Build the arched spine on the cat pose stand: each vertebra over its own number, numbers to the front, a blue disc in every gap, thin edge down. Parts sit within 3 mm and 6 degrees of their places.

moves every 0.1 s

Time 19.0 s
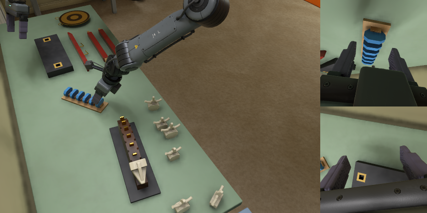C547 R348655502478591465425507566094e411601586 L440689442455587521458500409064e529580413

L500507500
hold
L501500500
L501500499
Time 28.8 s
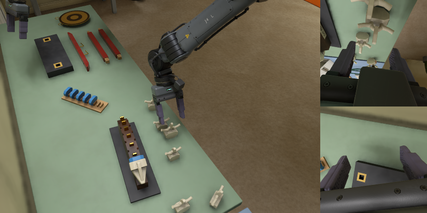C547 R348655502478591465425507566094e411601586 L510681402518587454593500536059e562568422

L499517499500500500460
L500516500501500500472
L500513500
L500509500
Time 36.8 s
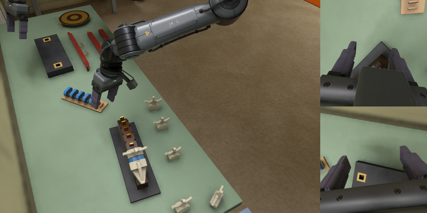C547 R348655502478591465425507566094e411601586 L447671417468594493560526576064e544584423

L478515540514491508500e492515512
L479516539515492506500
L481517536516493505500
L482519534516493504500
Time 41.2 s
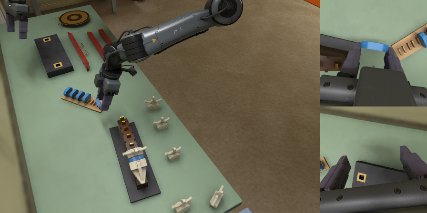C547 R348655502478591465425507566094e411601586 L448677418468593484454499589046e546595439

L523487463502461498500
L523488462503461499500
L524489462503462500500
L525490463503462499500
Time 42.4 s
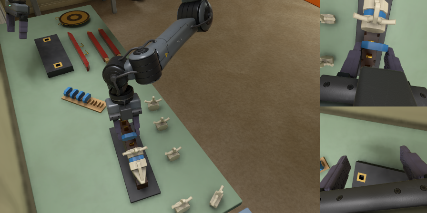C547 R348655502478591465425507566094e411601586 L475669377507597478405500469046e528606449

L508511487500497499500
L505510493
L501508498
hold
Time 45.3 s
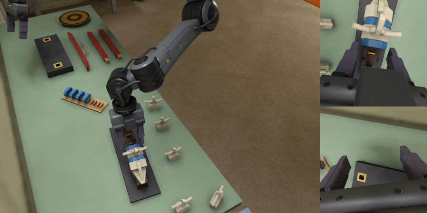C547 R348655502478591465425507566094e411601586 L477676374508597478406500467056e531604445

L500476501e490505507
L501470499e481509512
L509471496499499500500e482508512
L520477490497496501500e495504507
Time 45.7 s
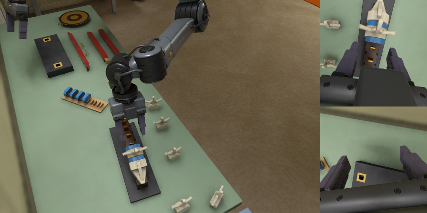C547 R348655502478591465425507566094e411601586 L478664374507597477406499467056e525607449

L531484483495493501516e513498501
L538490478493491501500
L542495475493489500500
L544499475493488500500
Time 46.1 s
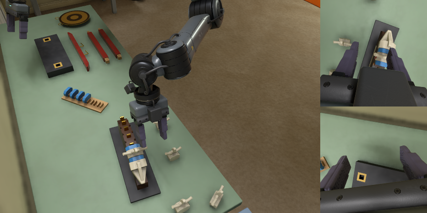C547 R348655502478591465425507566094e411601586 L497659363510594468412494452062e536604448

L543501475493488499500
L544503475494488498500
L544506475495487497500e524482488
L544508476495487495500
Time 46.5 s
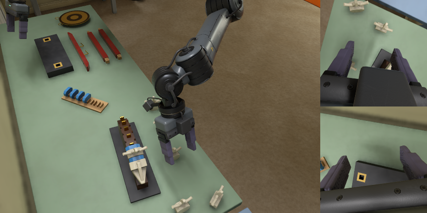C547 R348655502478591465425507566094e411601586 L516661352521591463423492437072e549597444

L544510477496487494500
L544513478497487493500
L541516479497487492500
L536519482498488492500
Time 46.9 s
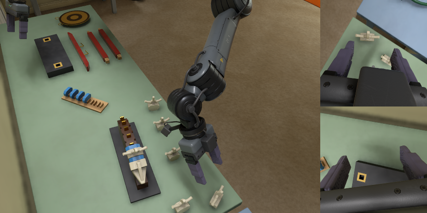C547 R348655502478591465425507566094e411601586 L535667342538586465437497423072e552591437

L529521486499491493500
L521523490499494494500
L512521494499497497500
L504517497500499499500
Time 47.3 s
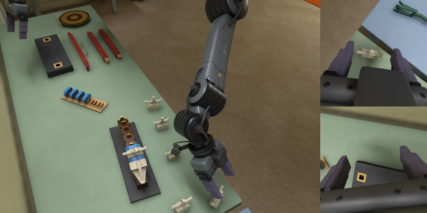C547 R348655502478591465425507566094e411601586 L544676338547582468443500418072e547589430

L500510500
L499504500
hold
hold
hold
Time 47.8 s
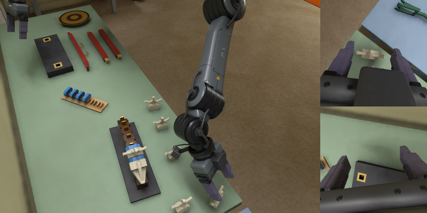C547 R348655502478591465425507566094e411601586 L544678338547582468443500418072e545589429

L499504501500500500460
L499508501499500500460
L498513501499500500460
L499516500
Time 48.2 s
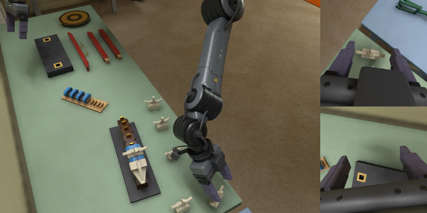C547 R348655502478591465425507566094e411601586 L544681338547582467443500418069e543590429

L499515500500500500462
L499512500
L500508500
L500505500
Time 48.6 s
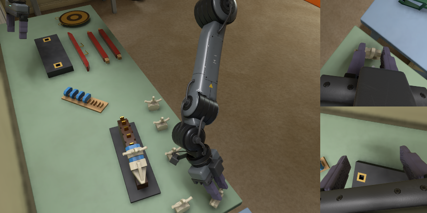C547 R348655502478591465425507566094e411601586 L543687338547582467443500418025e538591427

L500503500
hold
hold
L500499500500500500476
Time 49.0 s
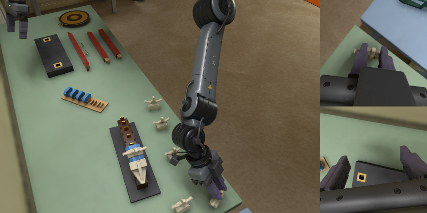C547 R348655502478591465425507566094e411601586 L543688338547582467443500418024e538591427

hold
hold
hold
hold
hold
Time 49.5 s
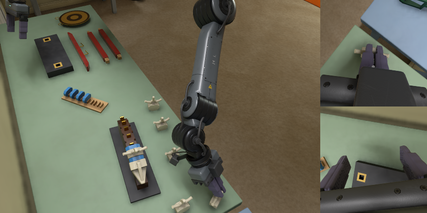C547 R348655502478591465425507566094e411601586 L543688338547582467443500418007e538591427

L500496500
L500491500e509496500
L501484500
L499476500
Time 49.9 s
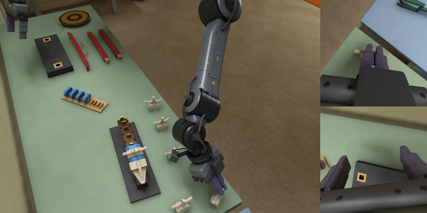C547 R348655502478591465425507566094e411601586 L543682338547582467443500418007e542590428

L495466502500502502500
L490459505500505504500
L482457508501508506500
L472459511501511507500
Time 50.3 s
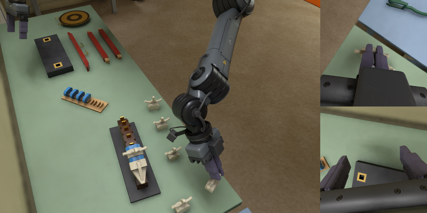C547 R348655502478591465425507566094e411601586 L537664341537585463436495424007e552589435

L465463515501513507500e509507519
L462468518501513506500
L458472520501513505500
L455478521501513504500
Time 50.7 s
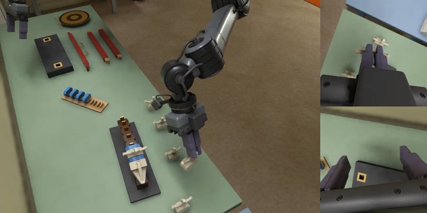C547 R348655502478591465425507566094e411601586 L519650349522588458422490438007e553594443

L454483522502512503500
L453486523503512501500e467520510
L452490524503512500500e463519508
L452495525503511498500e461518509
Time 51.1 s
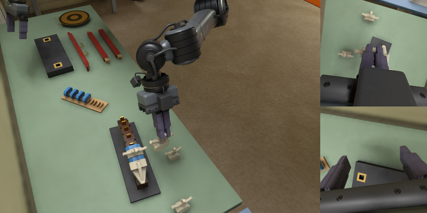C547 R348655502478591465425507566094e411601586 L499645360514590458412491453007e540603449

L452502525504511497500e463514508
L454509524504510497500e472508504
L463517520504508497500e490501496
L472524516503506497500
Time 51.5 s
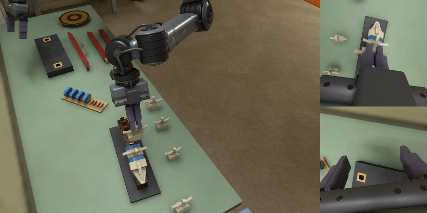C547 R348655502478591465425507566094e411601586 L481650370513591461406498465007e529606450

L484524509502503498500
L494522505
L498516502
L500510501
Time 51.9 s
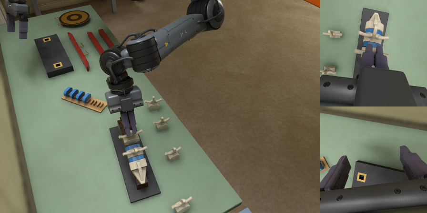C547 R348655502478591465425507566094e411601586 L478658372514592462406500467007e535602444

L500505500
hold
hold
hold
L501501499500501500500
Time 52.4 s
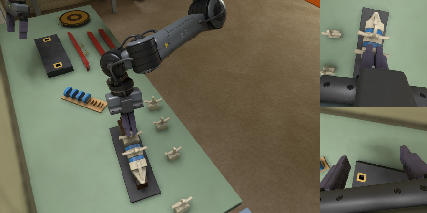C547 R348655502478591465425507566094e411601586 L478659372513592462406500467007e536602443

L501503499
L501504499
L500505501
L500505501
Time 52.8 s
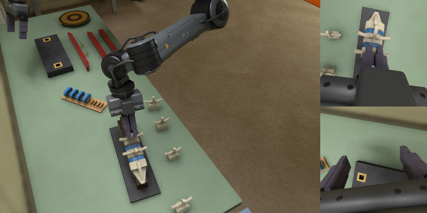C547 R348655502478591465425507566094e411601586 L478661372513592462405500468007e538600442

L500505501
L500505501
L500505501
L500506501
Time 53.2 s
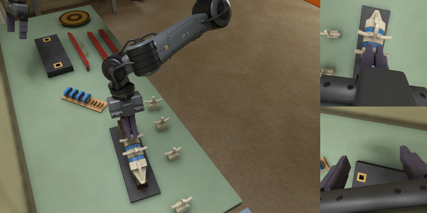C547 R348655502478591465425507566094e411601586 L478664372513592462405500468007e539599441

L500505501
L500503501
hold
hold
L500500500
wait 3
L500500500500500500517
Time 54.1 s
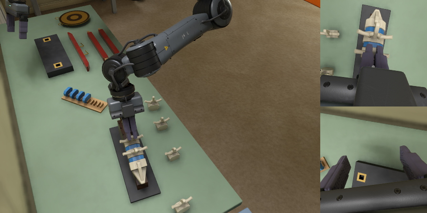C547 R348655502478591465425507566094e411601586 L478665372513592462405500468007e539599441

hold
hold
hold
hold
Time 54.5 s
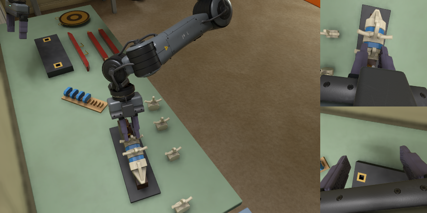C547 R348655502478591465425507566094e411601586 L478665372513592462405500468024e539599441

hold
L500498500
L500495499
L501490498
L501483497
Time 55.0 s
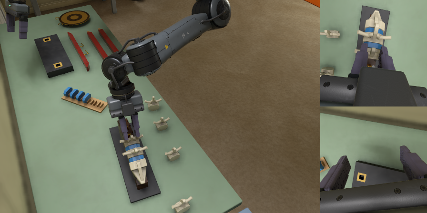C547 R348655502478591465425507566094e411601586 L478663372513592462405500468024e538600442

L498481501500500501500
L491487511500499502500
L484495522500498504500
L479500530500496508500
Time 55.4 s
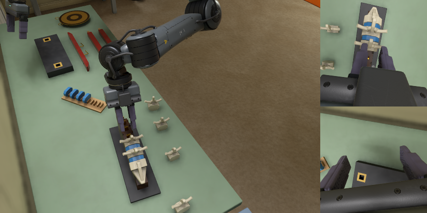C547 R348655502478591465425507566094e411601586 L474656376510592462406496466024e534605449

L476503533501493512540
L474506535502492515500e507503517
L473508535504492516500e510501515
L475509535505491515500e508502518
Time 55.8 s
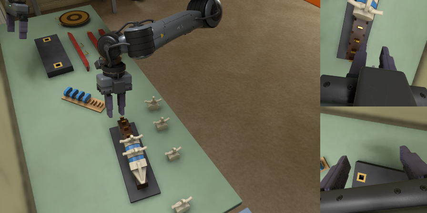C547 R348655502478591465425507566094e411601586 L463659392494594466413478455035e537606457

L474510537507491515500e504503520
L474511537508491514500e500505522
L475511536509491513500e496505524
L475512536510491512500e492506526
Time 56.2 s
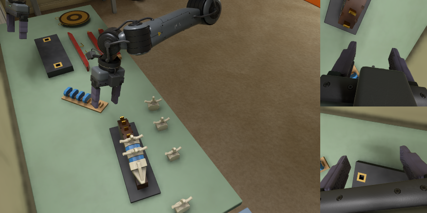C547 R348655502478591465425507566094e411601586 L452663408478594475427467440064e537608467

L476512536512491511500e487506527
L477513535513492510500
L477513534514492509500
L478515534515492508500
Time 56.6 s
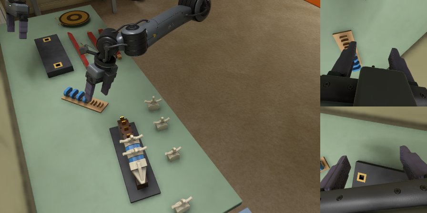C547 R348655502478591465425507566094e411601586 L441669424466594490441471425064e529611479

L478515533515492507500e477503522
L480516531515493505500
L481517530516494504500
L482518530516494504500
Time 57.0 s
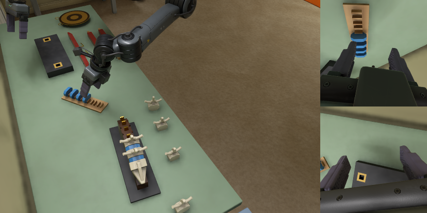C547 R348655502478591465425507566094e411601586 L432676438458591508452486414064e518612488

L483521527514495503500
L487524521511496502500
L490523515507498501500
L496518508503499500500
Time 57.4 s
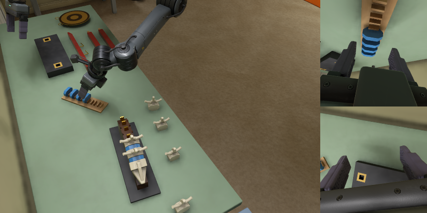C547 R348655502478591465425507566094e411601586 L426686448454587521457499410064e511612490

L499511502
L500505500
hold
hold
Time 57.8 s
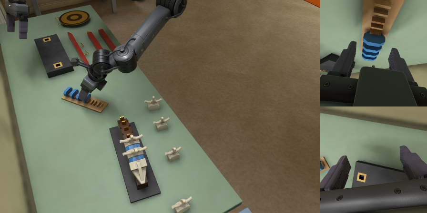C547 R348655502478591465425507566094e411601586 L425689449454586521458500409064e511612489

L501500500
hold
L500500500500500500496
L500504500
L500508500
L500513499e502501491
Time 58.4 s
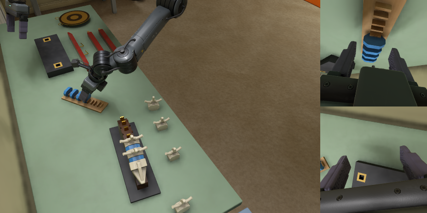C547 R348655502478591465425507566094e411601586 L425691449454586521458500409062e511612488

L500517499
L501517500
L501514501
L500509499
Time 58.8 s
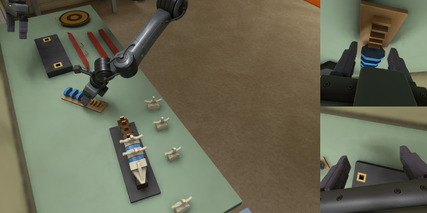C547 R348655502478591465425507566094e411601586 L425698449454586521458500409060e511612485

L500505499
L500502500
L500501501
L500501501500500499472
